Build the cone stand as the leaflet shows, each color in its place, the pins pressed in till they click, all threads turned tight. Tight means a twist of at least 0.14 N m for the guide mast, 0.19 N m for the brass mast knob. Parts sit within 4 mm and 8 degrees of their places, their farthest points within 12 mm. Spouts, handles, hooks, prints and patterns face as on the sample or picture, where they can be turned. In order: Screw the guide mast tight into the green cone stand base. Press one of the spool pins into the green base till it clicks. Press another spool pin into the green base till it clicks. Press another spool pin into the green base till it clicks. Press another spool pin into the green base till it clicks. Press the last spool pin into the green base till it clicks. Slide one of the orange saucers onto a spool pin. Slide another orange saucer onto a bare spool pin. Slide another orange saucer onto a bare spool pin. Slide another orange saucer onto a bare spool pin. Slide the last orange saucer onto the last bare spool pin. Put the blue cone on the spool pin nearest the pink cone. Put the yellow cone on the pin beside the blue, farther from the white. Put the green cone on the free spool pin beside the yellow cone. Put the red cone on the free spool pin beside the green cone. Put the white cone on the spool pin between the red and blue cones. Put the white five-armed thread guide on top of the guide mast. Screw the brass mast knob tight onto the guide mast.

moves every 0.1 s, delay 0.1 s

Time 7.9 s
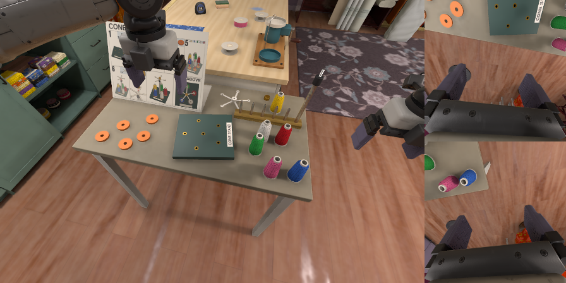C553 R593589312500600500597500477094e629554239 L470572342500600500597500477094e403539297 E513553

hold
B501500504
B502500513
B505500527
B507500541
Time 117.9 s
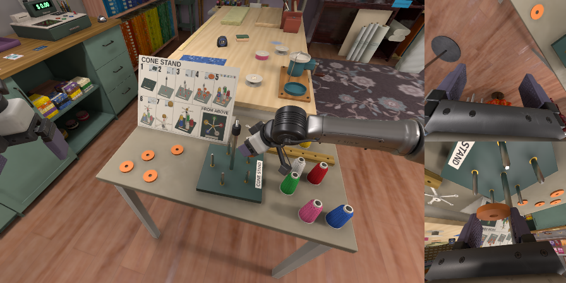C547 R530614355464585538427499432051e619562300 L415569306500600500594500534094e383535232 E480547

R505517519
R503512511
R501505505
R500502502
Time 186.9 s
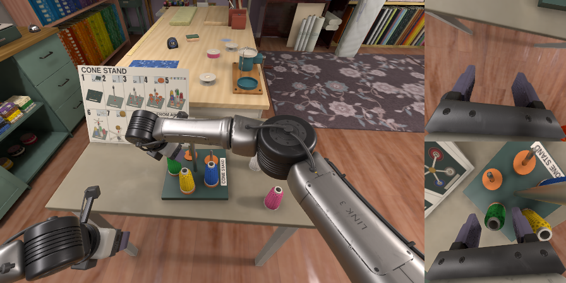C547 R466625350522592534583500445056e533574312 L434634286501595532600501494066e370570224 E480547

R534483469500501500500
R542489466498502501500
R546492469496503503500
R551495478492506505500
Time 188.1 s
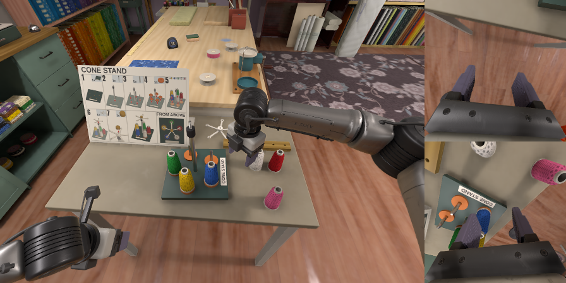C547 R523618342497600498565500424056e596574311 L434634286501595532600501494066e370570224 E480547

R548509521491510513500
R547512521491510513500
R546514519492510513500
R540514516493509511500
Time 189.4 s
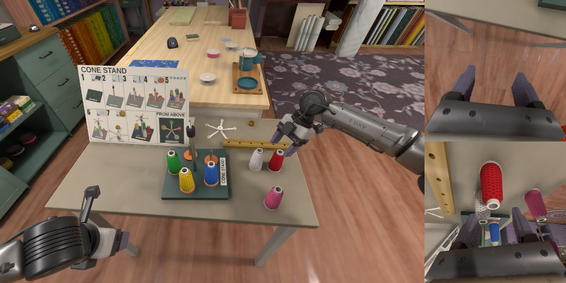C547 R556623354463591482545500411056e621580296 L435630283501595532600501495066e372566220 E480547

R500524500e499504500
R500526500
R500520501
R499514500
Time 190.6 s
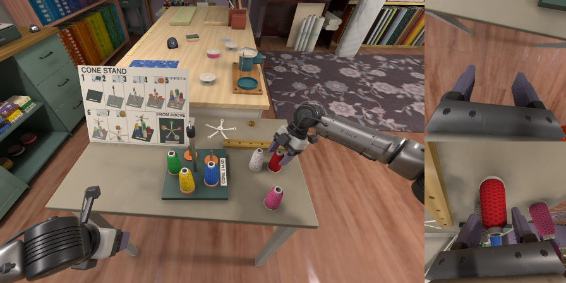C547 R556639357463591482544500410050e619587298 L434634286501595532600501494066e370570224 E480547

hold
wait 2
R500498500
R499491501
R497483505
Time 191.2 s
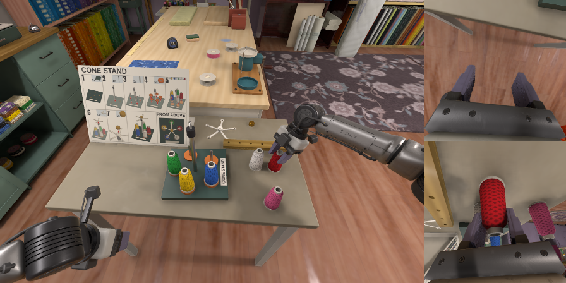C547 R556639357463591482544500410039e619587298 L434634286501595532600501494066e370570224 E480547

R490479518
R481479532
R469481538
R460483535
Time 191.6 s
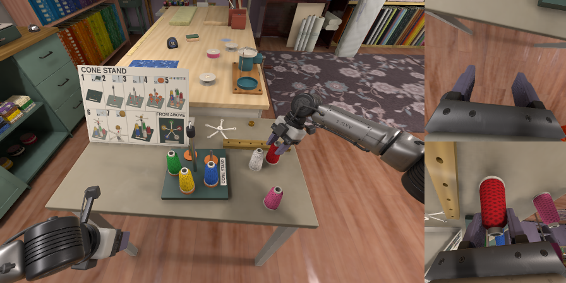C547 R552632364463591482544500410039e612585303 L434634286501595532600501494066e370570224 E480547

R453484525
R448485516
R445485507
R444486501
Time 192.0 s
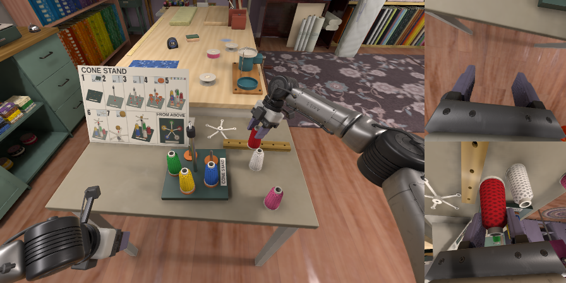C547 R533625374463591482544500410039e592583312 L434634286501595532600501494066e370570224 E480547

R444486496
R444486494
R444487492
R444487491e460490504
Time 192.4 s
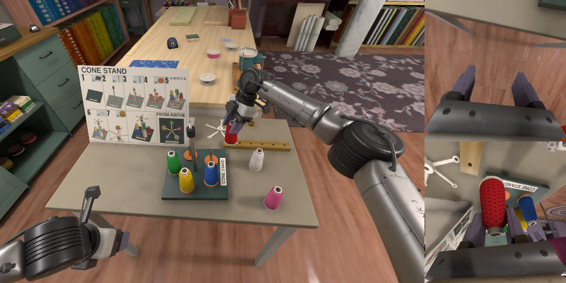C547 R510619374464591482544500410039e575580316 L434634286501595532600501494066e370570224 E480547

R445488488e461490503
R447490487e462492500
R453495489
R460499492
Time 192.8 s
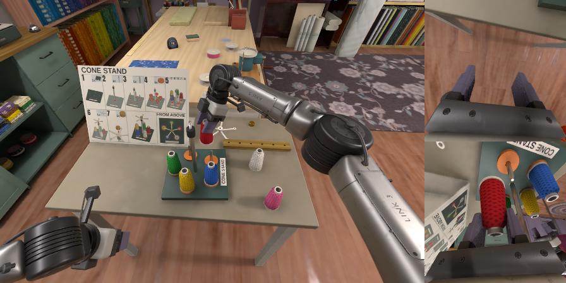C547 R487614369464591482544500410039e559577317 L434634286501595532600501494066e370570224 E480547

R472501495
R482501497
R492500500
R497500500
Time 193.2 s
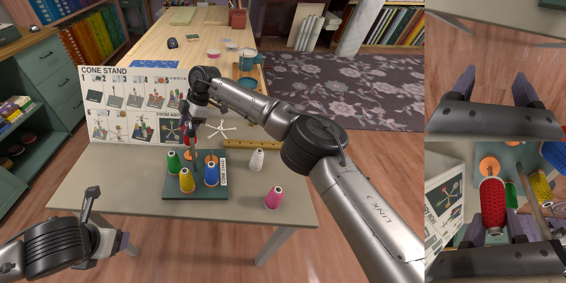C547 R475614366463591482544500410039e548576316 L434634286501595532600501494066e370570224 E480547

hold
hold
R501505500
R501511500
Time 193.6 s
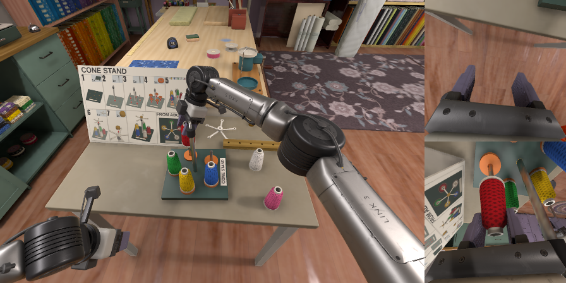C547 R474614366463591482544500410039e547576316 L434634286501595532600501494066e370570224 E480547

R501515500
R500515500
R500519500
R500525500
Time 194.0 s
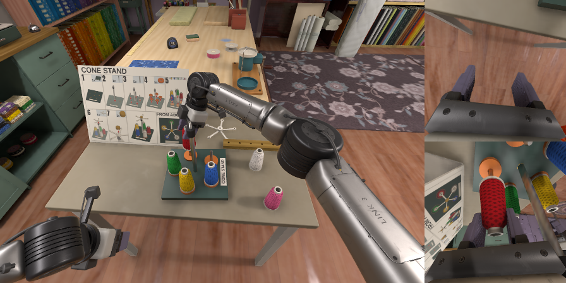C547 R474619366463591482544500410039e548579316 L434634286501595532600501494066e370570224 E480547

R500526500
R500523500
R500516500
R500511500
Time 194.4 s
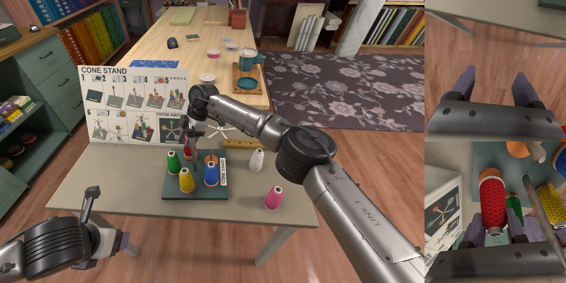C547 R474629366463591482544500410039e547585315 L434634286501595532600501494066e370570224 E480547

hold
hold
R500501500
hold
R500501500500500500518
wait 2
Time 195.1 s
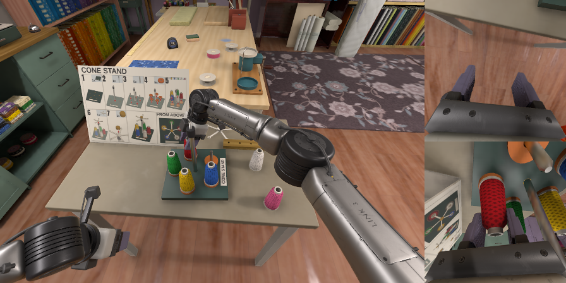C547 R474632366463591482544500410039e547586315 L434634286501595532600501494066e370570224 E480547

hold
hold
hold
R500498500
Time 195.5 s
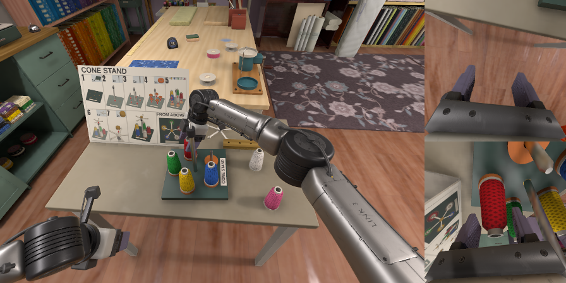C547 R474633366463591482544500410057e547586315 L434634286501595532600501494066e370570224 E480547

R500492500
R501485501
R507480503501503499500
R515482505501507498500
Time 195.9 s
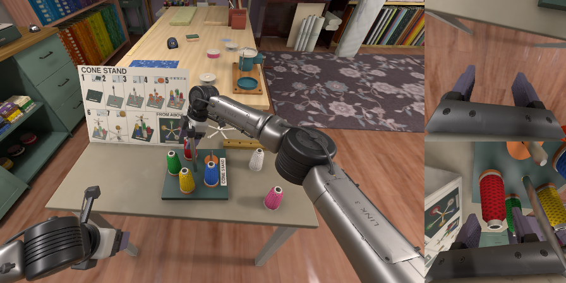C547 R474628366463591482544500410057e547585315 L434634286501595532600501494066e370570224 E480547

R530491510501511497500
R542501512501515496500
R550507510501517496500
R552507506501517496500
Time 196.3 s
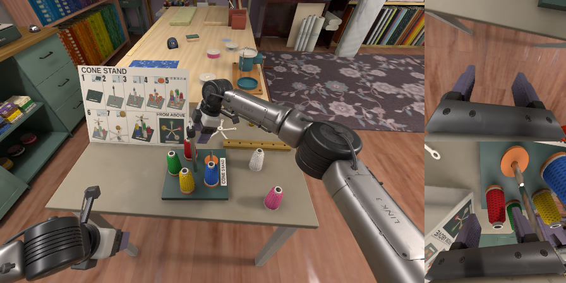C547 R488626370465593490527500404057e559582317 L434634286501595532600501494066e370570224 E480547

R552505499500517495500
R552503493500518495500
R552501488500518495500e554491489 Le500499500
R552500486500517496500
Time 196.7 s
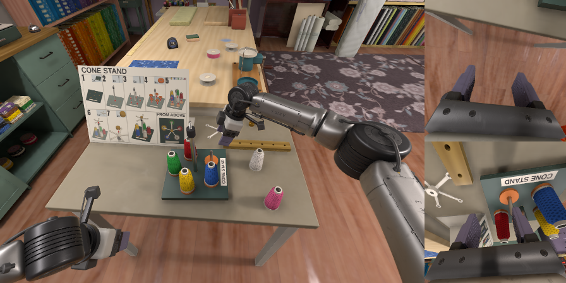C547 R509628370470595499502500400057e581581315 L434634286501595532600501494066e370570224 E480547

R550499485500517496500
R548500484499516495500
R541501485498514496500
R533502488499511497500
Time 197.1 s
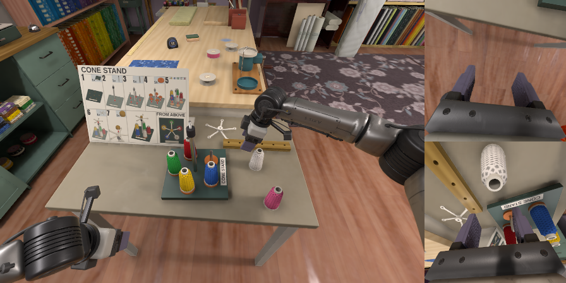C547 R530627363477597506479501402057e601578309 L434634286501595532600501494066e370569224 E480547

R522503491499508498500
R514502494499505498500
R506501497
R502500499500501500500
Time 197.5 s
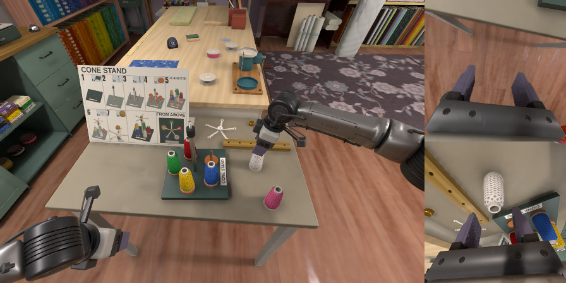C547 R539628360480598507468500405057e610577305 L434634286501595532600501494066e370569224 E480547

hold
hold
R500507500
R500516500
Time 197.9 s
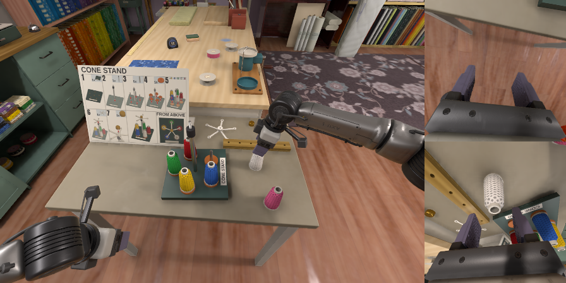C547 R539628360480598507468500405057e611577304 L434634286501595532600501494066e370569224 E480547

R500523499
R500524500
R500520500
R500514500
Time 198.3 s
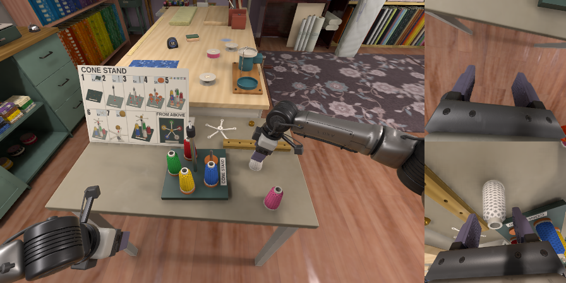C547 R539637360480598507468500405057e610581305 L434634286501595532600501494066e370569224 E480547

hold
hold
hold
R500500500500500500479
hold
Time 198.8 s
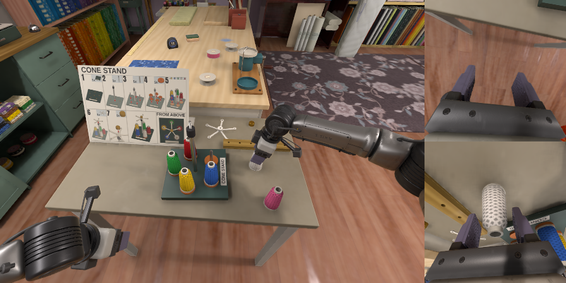C547 R539640360480598507468500405057e610582305 L434634286501595532600501494066e370569224 E480547

hold
hold
hold
hold
hold
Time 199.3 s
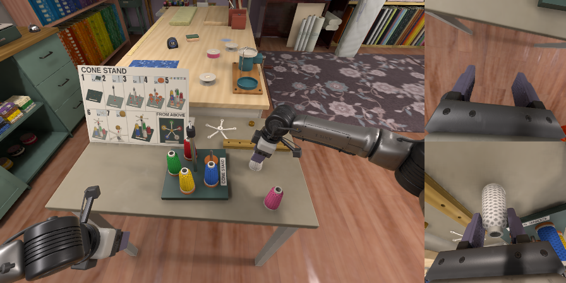C547 R539640360480598507468500405039e610582305 L434634286501595532600501494066e370569224 E480547

hold
R500496500500500500496
R500489500
R493480501e496488503
R481474501
